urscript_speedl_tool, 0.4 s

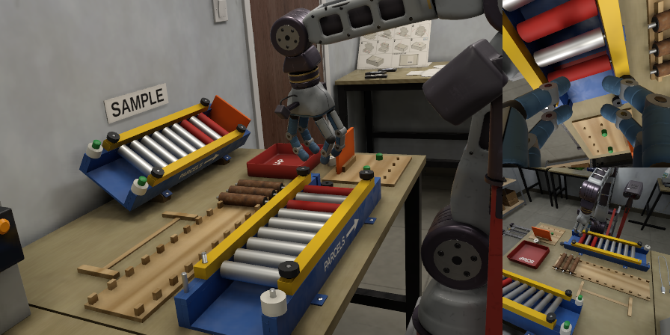R 111 298 1003, 13 98 12, -70 1 71, 34, tips 19 -25 146, 18 25 146, -18 25 147, -18 -25 147. Camera 434, -3 30 95, 99 10 0

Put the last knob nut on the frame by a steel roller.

speedl(in_tool([-0.161, 0.106, 0.079, -0.14, -0.06, -0.67]), a=5)
rq_move(185)
set_thumb([0.000, 0.000, 0.000])
set_index([0.000, 0.000, 0.000])
set_middle([0.000, 0.000, 0.000])
set_ring([0.000, 0.000, 0.000])
